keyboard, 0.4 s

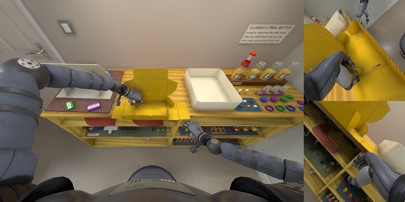R 239 693 290, -11 95 30, -33 -32 89, 37, tips 15 21 124, 21 73 126, 4 73 125, -13 74 122, -27 76 109. L -102 589 436, -2 99 11, -100 -2 -7, 0, tips 19 -33 108, 20 -47 106, 7 -46 61, -10 -43 56, -21 -41 50. Base. Head 0 52. Camera 1460, 0 78 62, 100 0 0

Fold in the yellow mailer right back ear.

R> f2 w6
